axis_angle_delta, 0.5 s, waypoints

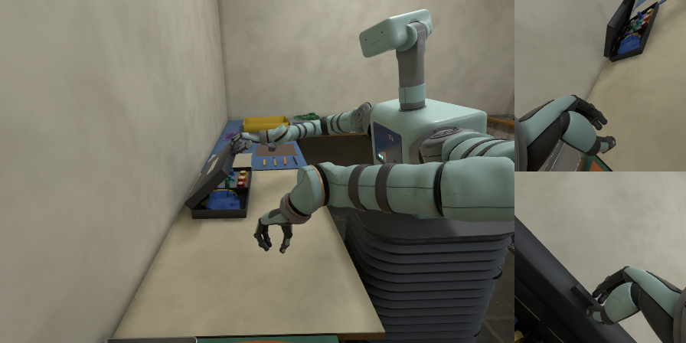R 609 -329 205, 72 -1 -70, 70 -2 72, 15, tips 13 25 105, 18 53 106, 3 53 105. L 472 275 162, 0 0 -100, -87 49 0, 22, tips 13 -22 104, 17 -57 105, 4 -57 105. Base. Camera 491 771 548, 3 -93 -38, -100 -1 -4

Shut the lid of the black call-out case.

right position: -0.1 0.1 -0.4; gripper: 4.6; thumb: 0.0 -1.9 -0.1; index: 0.0 1.6 0.0; middle: 0.0 1.6 0.0
left position: 0.0 0.1 -0.1; rotation: -1.00 0.03 0.04 0.1; gripper: 2.2; index: 0.0 0.0 0.0; middle: 0.0 0.0 0.0
base: 0.0 0.0 0.0
